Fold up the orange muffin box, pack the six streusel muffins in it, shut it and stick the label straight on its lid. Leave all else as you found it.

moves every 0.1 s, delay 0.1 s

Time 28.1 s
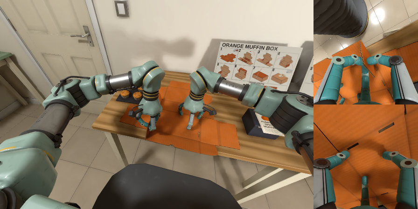C544 R542624357499600501404499472088t500448646i544527645m453524646e592560307 L493612339495598479403500523001t500511632i506496632m495496632e429566338 E514544

L508510530
L507513526t500492495
L505515520
L503513513
hold
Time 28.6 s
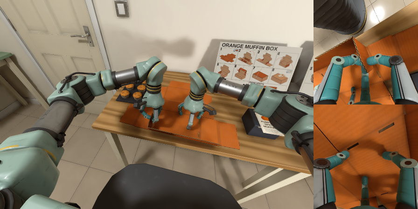C544 R542624357499600501404499472088t500448646i544527645m453524646e591560307 L496614349495598480403500523001t500511632i506496631m495495632e433565339 E514544

hold
hold
hold
Lt500494497i493505495m506505495
L500503498t500498499i497502498m502502498
L500502498t500501500i501500500m499500500
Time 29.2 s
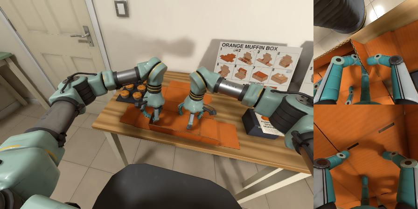C544 R542624357499600501404499472088t500448646i544527645m453524646e591560306 L496616351495598480403500523001t500510631i506495631m495495632e434565339 E514544

L500498498t500502500i502499500m498499500
L501489499t500504500i503498500m497498500
L502477500t500504500i503498500m497498500
L504469500503504499500t500513501i511494500m488494500
L508467498507508497500t500518503i518490501m481490501
